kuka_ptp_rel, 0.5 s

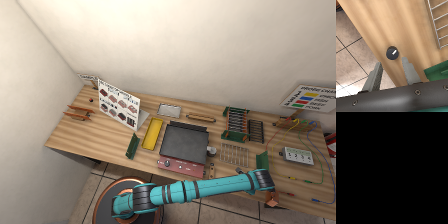R joints 62 25 69 0 86 37, 457 -745 941, 0 0 -100, 99 -15 0, 42. Base. Camera 240 -417 1957, 46 24 -86, 35 -94 -7

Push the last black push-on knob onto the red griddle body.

PTP_REL {A1 -0.07, A2 -0.03, A3 0.15, A4 0.00, A5 -0.12, A6 0.07}
